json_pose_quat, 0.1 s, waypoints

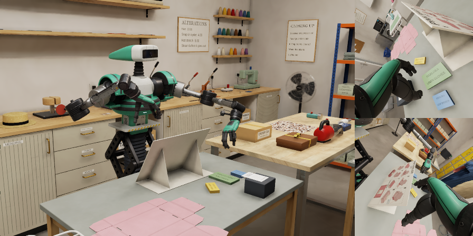R 417 -280 373, 1 8 -100, 17 98 8, 96, tips 15 -12 123, 21 106 124, 4 106 125, -13 107 122, -28 104 102. L 598 170 189, 20 2 -98, -4 100 2, 52, tips 15 -13 125, 23 -80 125, 6 -80 126, -10 -40 66, -21 -39 59. Base. Camera 1676 -1340 726, -69 70 -21, 71 70 1
{"right": {"position": [0.417, -0.280, 0.373], "rotation": [0.003, 0.088, 0.995, 0.040], "gripper": 0.096, "thumb": [0.015, -0.012, 0.123], "index": [0.021, 0.106, 0.124], "middle": [0.004, 0.106, 0.125], "ring": [-0.013, 0.107, 0.122], "little": [-0.028, 0.104, 0.102]}, "left": {"position": [0.598, 0.170, 0.189], "rotation": [0.100, -0.019, 0.995, 0.010], "gripper": 0.052, "thumb": [0.015, -0.013, 0.125], "index": [0.023, -0.080, 0.125], "middle": [0.006, -0.080, 0.126], "ring": [-0.010, -0.040, 0.066], "little": [-0.021, -0.039, 0.059]}, "base": [0.000, 0.000, 0.000]}

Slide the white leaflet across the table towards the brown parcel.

{"right": {"rotation": [0.003, 0.095, 0.995, 0.040]}, "left": {"position": [0.588, 0.170, 0.240], "rotation": [0.080, -0.099, 0.992, 0.023], "gripper": 0.048, "thumb": [0.015, -0.015, 0.125], "index": [0.023, -0.077, 0.125], "middle": [0.006, -0.078, 0.126], "little": [-0.021, -0.039, 0.058]}}
